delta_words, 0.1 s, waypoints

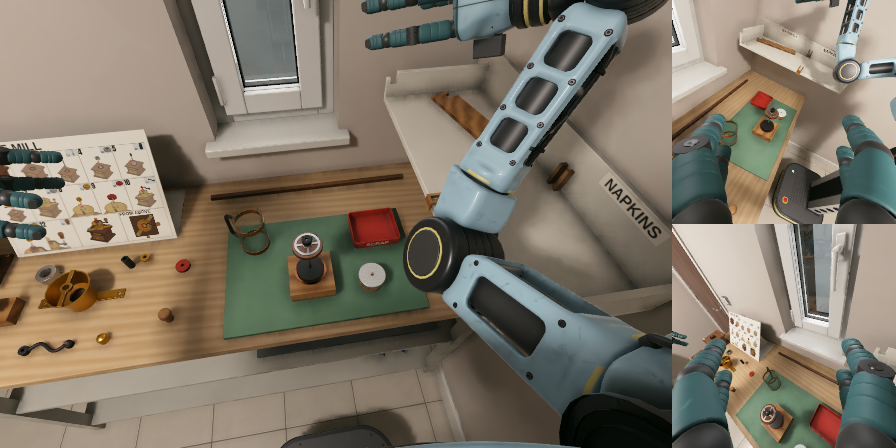R 89 173 456, -73 38 56, 66 22 72, 112, tips 19 -66 131, 19 66 131, -19 66 131, -19 -66 131. L -351 281 259, 84 44 32, 47 -29 -83, 112, tips 19 66 131, 19 -66 131, -19 -66 131, -19 66 131. Base. Camera 760, 0 80 60, 100 0 0

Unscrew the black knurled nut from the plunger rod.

R right 5 tipaway 0 L right 5 up 2 tipaway 0 B509528477
